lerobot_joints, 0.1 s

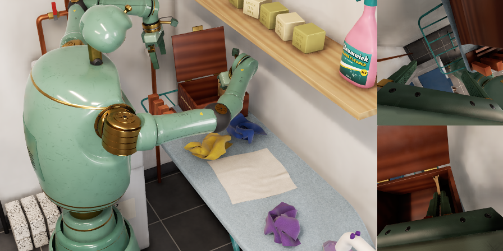R joints 88 -1 -68 51 -108 79 -66, 610 125 958, 2 66 -75, 100 -4 0, 5. L joints 130 75 -104 125 136 -106 50, 418 310 1031, 14 -10 -98, -57 -82 0, 110. Torso joints 264. Base. Camera -237 -1411 2016, 33 74 -58, 91 -42 -1
{"right_j1.pos": 88.0, "right_j2.pos": -1.0, "right_j3.pos": -68.5, "right_j4.pos": 51.1, "right_j5.pos": -108.3, "right_j6.pos": 78.5, "right_j7.pos": -65.7, "right_grip.pos": 5, "left_j1.pos": 130.2, "left_j2.pos": 74.6, "left_j3.pos": -103.5, "left_j4.pos": 125.4, "left_j5.pos": 136.0, "left_j6.pos": -106.3, "left_j7.pos": 49.6, "left_grip.pos": 100, "t1.pos": 264.0, "forward.pos": 0.0, "left.pos": 0.0, "turn_left.pos": 0.0}

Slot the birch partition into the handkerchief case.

{"right_j1.pos": 87.9, "right_j2.pos": -1.1, "right_j3.pos": -68.5, "right_j4.pos": 51.2, "right_j5.pos": -108.3, "right_j6.pos": 78.5, "right_j7.pos": -65.6, "right_grip.pos": 16, "left_j1.pos": 130.2, "left_j2.pos": 74.6, "left_j3.pos": -103.6, "left_j4.pos": 125.4, "left_j5.pos": 136.0, "left_j6.pos": -106.3, "left_j7.pos": 49.6, "left_grip.pos": 100, "t1.pos": 264.1, "forward.pos": 0.2, "left.pos": -0.1, "turn_left.pos": 0.0}
